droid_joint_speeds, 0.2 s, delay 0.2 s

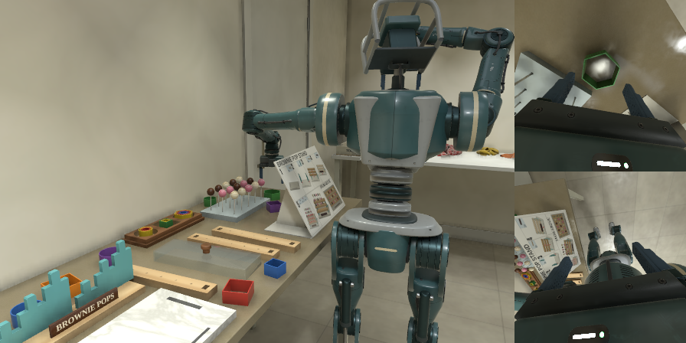R joints 141 15 -90 94 -39 98 -97, 289 2 501, 0 0 -100, 0 -100 0, 110. L joints 74 79 -92 78 -89 72 18, 407 557 87, -1 0 -100, 33 -94 0, 88. Torso joints 477. Base. Camera -1289 -56 527, 91 37 -21, 37 -93 -2

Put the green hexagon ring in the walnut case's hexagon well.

[0.00, 0.00, 0.00, 0.00, 0.00, 0.00, 0.00, 0.00, -0.03, -0.02, -0.01, -0.03, 0.01, -0.04, -0.01, 0.20, 0.000, 0.000, 0.000, 0.00]
